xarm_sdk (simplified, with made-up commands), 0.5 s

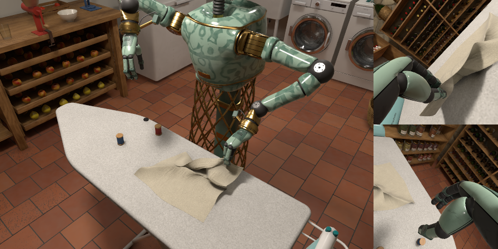R 422 -43 1196, -17 11 -98, 91 39 -12, 43, tips 13 12 105, 18 68 106, 3 69 105. L 356 281 949, 31 0 -95, -95 0 -31, 0, tips 12 -33 105, 16 -43 105, 4 -43 106. Camera 958 620 1618, -60 -52 -61, -65 76 0
right.set_servo_cartesian([422.2, -43.4, 1195.5, -173.1, -9.5, 112.2])
right.set_gripper_position(459)
right.move_thumb(12.7, 12.0, 104.7)
right.move_index(17.7, 67.7, 105.7)
right.move_middle(3.5, 68.6, 105.4)
left.set_servo_cartesian([356.4, 280.6, 949.1, -162.2, -0.1, -90.1])
left.set_gripper_position(0)
left.move_thumb(12.2, -33.1, 105.0)
left.move_index(15.7, -42.9, 105.5)
left.move_middle(3.9, -42.7, 105.9)

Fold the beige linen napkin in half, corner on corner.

right.set_servo_cartesian([413.3, 57.7, 1143.2, -178.9, -22.6, 127.8])
right.set_gripper_position(265)
right.move_thumb(13.3, 20.3, 103.6)
right.move_index(17.7, 60.5, 105.2)
right.move_middle(3.5, 63.0, 104.5)
left.set_servo_cartesian([356.5, 280.5, 949.2, -162.2, -0.1, -90.1])
left.move_thumb(13.8, -49.8, 98.6)
left.move_index(16.7, -33.2, 101.6)
left.move_middle(4.0, -37.2, 102.9)
